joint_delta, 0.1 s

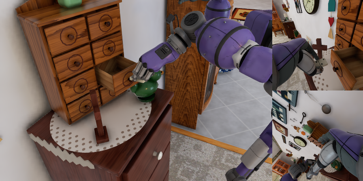R joints 26 53 82 130 -75 88 -88, 262 -364 343, 55 83 -1, 83 -55 3, 96, tips 15 -12 123, 21 106 124, 4 106 125, -13 107 122. L joints 127 1 -88 81 -126 85 -62, 580 -143 182, 36 -37 -86, -87 -47 -16, 12, tips 15 -28 124, 15 -67 125, 6 -43 69, -10 -41 60. Torso joints 482. Camera 769 439 564, -23 -78 -58, -95 32 -5

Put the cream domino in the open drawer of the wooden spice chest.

L520509521485527448394488t502496500i501504499m500500500r500500500
